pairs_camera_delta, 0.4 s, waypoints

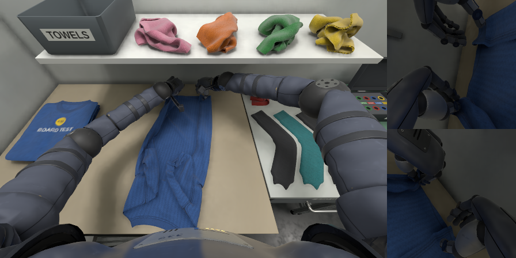R 40 -180 785, -14 44 89, -48 -82 32, 34, tips 15 22 125, 21 71 125, 4 72 125, -12 72 121, -28 74 109. L -99 -194 796, -27 8 96, -67 70 -25, 0, tips 15 -37 125, 22 -52 126, 5 -52 125, -13 -48 122, -28 -49 109. Base. Head 0 54. Camera 597, 0 -58 -81

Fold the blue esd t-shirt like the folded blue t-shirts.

R: position x=+19 y=-2 z=-15 rotation rx=-2.8 ry=+1.1 rz=+1.5 thumb thumb_x=+0 thumb_y=-1 thumb_z=-1 index index_x=+0 index_y=+0 index_z=+1 middle middle_x=+0 middle_y=-1 middle_z=+0 ring ring_x=+0 ring_y=+0 ring_z=+0 little little_x=+0 little_y=+0 little_z=+0 | L: position x=+12 y=+5 z=+4 rotation rx=+2.9 ry=-3.5 rz=+1.3 thumb thumb_x=+5 thumb_y=-40 thumb_z=-21 index index_x=-3 index_y=+22 index_z=-11 middle middle_x=+0 middle_y=+10 middle_z=-5 ring ring_x=+0 ring_y=+1 ring_z=+0 little little_x=+0 little_y=+0 little_z=+0 | base forward=+0 left=+0 turn_left=+0.0
